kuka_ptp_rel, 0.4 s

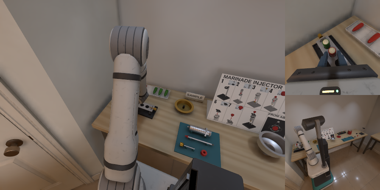R joints 76 31 129 117 33 -155, 293 -474 60, 60 -39 -70, -54 -84 1, 31. Torso joints 516. Base. Head -67 43. Camera -44 74 693, 28 -67 -68, -92 -39 0

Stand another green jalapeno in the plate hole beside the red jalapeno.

PTP_REL {A1 0.08, A2 -1.69, A3 0.09, A4 -2.29, A5 -0.67, A6 2.63}
